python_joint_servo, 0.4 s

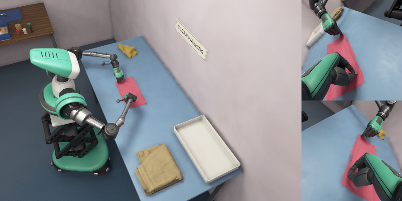R joints 73 53 -72 104 98 -61 -44, 473 -105 827, 0 0 -100, 8 100 0, 0, tips 13 43 123, 17 54 124, 7 45 62, -10 43 56, -22 41 51. L joints 67 56 -63 97 103 -70 -59, 488 170 824, 0 0 -100, 0 100 0, 0, tips 11 -44 123, 17 -53 124, 6 -45 63, -10 -43 56, -22 -42 51. Torso joints 202. Base. Camera 124 -1248 2320, 28 57 -77, 91 -42 2
right.servo_j([1.272, 0.923, -1.262, 1.813, 1.709, -1.063, -0.759])
right.gripper.move(0.000)
right.move_thumb(0.013, 0.043, 0.123)
right.move_index(0.017, 0.054, 0.124)
right.move_middle(0.007, 0.045, 0.062)
right.move_ring(-0.010, 0.043, 0.056)
right.move_little(-0.022, 0.041, 0.051)
left.servo_j([1.168, 0.973, -1.103, 1.692, 1.798, -1.214, -1.027])
left.gripper.move(0.000)
left.move_thumb(0.011, -0.044, 0.123)
left.move_index(0.017, -0.053, 0.124)
left.move_middle(0.006, -0.045, 0.063)
left.move_ring(-0.010, -0.043, 0.056)
left.move_little(-0.022, -0.042, 0.051)
torso.move(0.202)
base.move(0.000, 0.000, 0.000)

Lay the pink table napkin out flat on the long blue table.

right.servo_j([1.262, 0.928, -1.266, 1.823, 1.700, -1.056, -0.765])
right.move_thumb(0.019, 0.072, 0.108)
right.move_index(0.023, 0.025, 0.108)
right.move_ring(-0.010, 0.044, 0.056)
right.move_little(-0.022, 0.041, 0.052)
left.servo_j([1.156, 0.983, -1.104, 1.711, 1.792, -1.203, -1.021])
left.move_thumb(0.019, -0.072, 0.107)
left.move_index(0.023, -0.024, 0.108)
left.move_little(-0.021, -0.041, 0.052)
